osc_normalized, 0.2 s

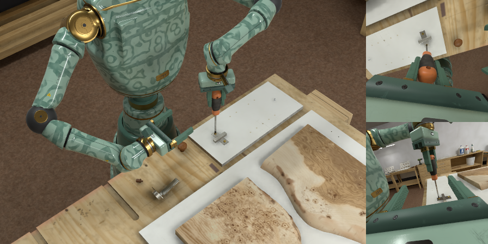R 394 -126 1063, 0 99 10, 100 0 1, 96. L 415 16 1078, 1 1 -100, -52 -85 -1, 32. Base. Camera 1263 -820 2274, -52 43 -74, 64 76 -1

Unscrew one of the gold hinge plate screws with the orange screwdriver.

[0.000, 0.000, 0.000, 0.000, 0.000, 0.000, -0.74, -0.001, -0.002, 0.001, -0.006, 0.014, 0.621, 0.60, 0.000, 0.000, 0.000]
